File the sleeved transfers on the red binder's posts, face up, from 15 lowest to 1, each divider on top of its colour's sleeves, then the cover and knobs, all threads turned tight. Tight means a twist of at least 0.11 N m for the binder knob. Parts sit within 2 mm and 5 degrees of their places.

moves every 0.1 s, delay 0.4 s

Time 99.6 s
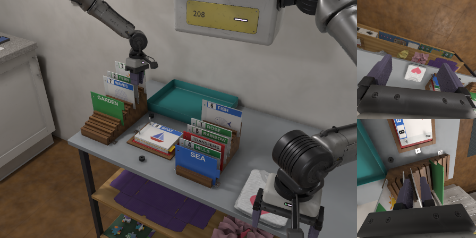C535 R455681572494599487447486416018e404574569 L550641353500600500409500541094e621599394

R496509503
R498503501501500499500
hold
R500500500
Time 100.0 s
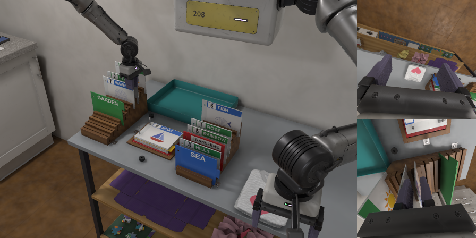C535 R450688575499600499448499415018e404575568 L550641353500600500409500541094e621599394

R501500500500500500482
hold
hold
hold
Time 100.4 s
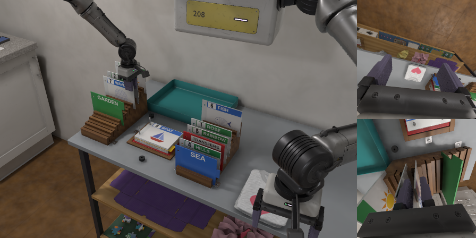C535 R450689575500600500448500415018e404576568 L550641353500600500409500541094e621599394

hold
hold
R500497500
R500482500
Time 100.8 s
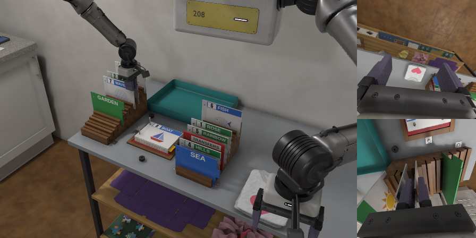C535 R450689575500600500448500415003e404576568 L550641353500600500409500541094e621599394

R500466500500500501500
R504463498497500502500
R511469494494500503500
R517478491491500505500
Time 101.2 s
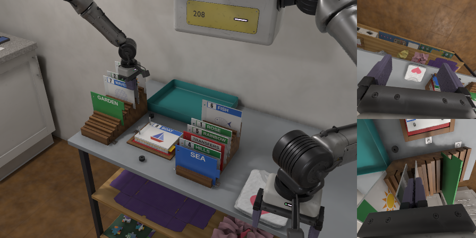C535 R450686575500600500448500415002e403574567 L551641353500600500409500541094e621599394

R520484489489500507500
R525490487486500508500
R528495485484500509500
R530500484484500509500
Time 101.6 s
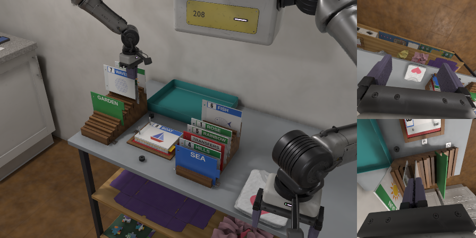C535 R454673573495600492448491415002e400568565 L550641353500600500409500541094e621599394

R531505484483500510500
R532509483483500510500
R533512483483500510500
R533515482483500510500
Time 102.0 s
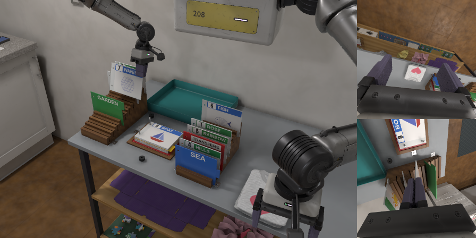C535 R465670567483594471451467420002e408577574 L550641353500600500409500541094e621599394

R532518482483500510500
R530521483483500510500
R528524484483500510500
R526526484483500510500
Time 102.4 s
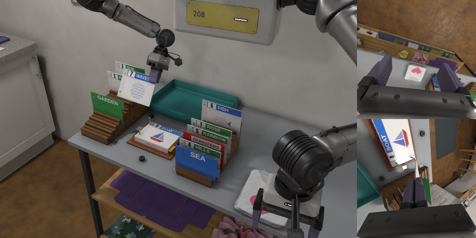C535 R479675559469580449458440431002e425593585 L550641353500600500409500541094e621599394

R523528485483500510500
R518529485483500510500
R516529486484500510500
R513529487484500510500
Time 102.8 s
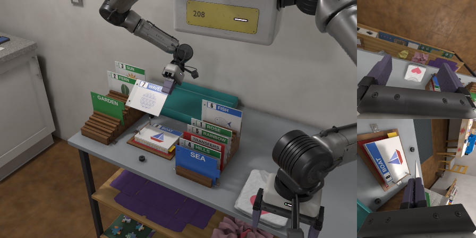C535 R491685552458559431469419449002e445609588 L550641353500600500409500541094e621599394

R510529488484500509500
R507528489486500508500
R505526491488500508500
R504523493490500507500
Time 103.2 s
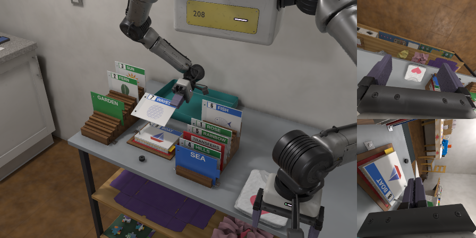C535 R498697546451533419483406472002e463624583 L550641353500600500409500541094e621599394

R503519495492500505500
R501514497
R499510499499500501500
hold
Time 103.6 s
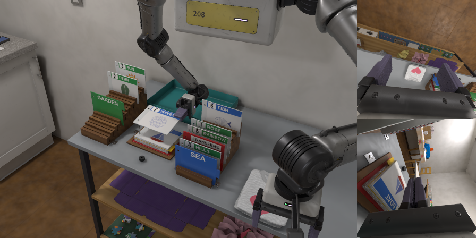C535 R501708541449511415494401490002e480635573 L550641353500600500409500541094e621599394

hold
R500500501
hold
hold
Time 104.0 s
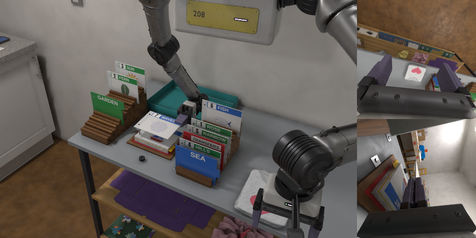C535 R501712540449506414497400495002e487638567 L550641353500600500409500541094e621599394

hold
R500501500498500497500
R500502499496500494500
R499502499494500491500
R498501500493501489500
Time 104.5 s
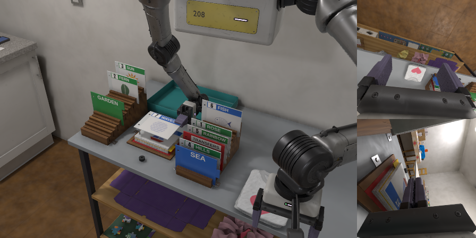C535 R501713541448507415497400494002e487638567 L550641353500600500409500541094e621599394

R498501501493501490500
R498501501494501491500
R499501500496501494500
R499501501498500496500
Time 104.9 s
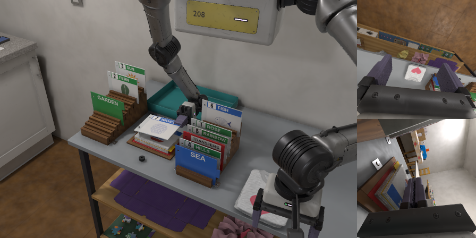C535 R500713541449506414485401503002e488639566 L550641353500600500409500541094e621599394

R500501501499500498500
hold
hold
R500500500500500500516
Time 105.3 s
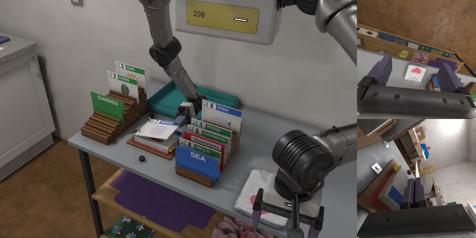C535 R500714541449505414475403509002e489639565 L550641353500600500409500541094e621599394

hold
hold
hold
hold
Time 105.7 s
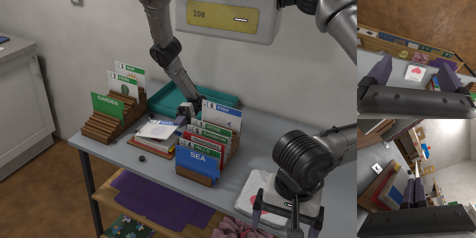C535 R500714541449505414475404510002e489639565 L550641353500600500409500541094e621599394

hold
R503500499
R513500492
R523498486
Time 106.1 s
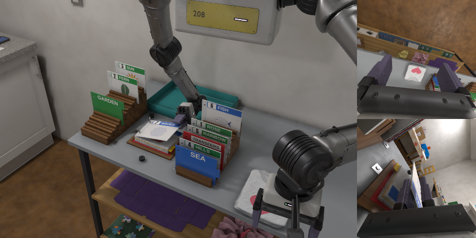C535 R500714541449505414475404510018e489639565 L550641353500600500409500541094e621599394

R520489488
R510478495
R500471501503500499500e469483531
R499469500505499498500
R501468498507498497500
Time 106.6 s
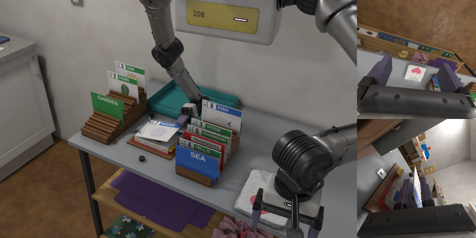C535 R506713537449505414475404510018e491639565 L551641353500600500409500541094e621599394

R502468497508498497500
R502469498510498496500
R504471498512498495500
R505472497513498494500
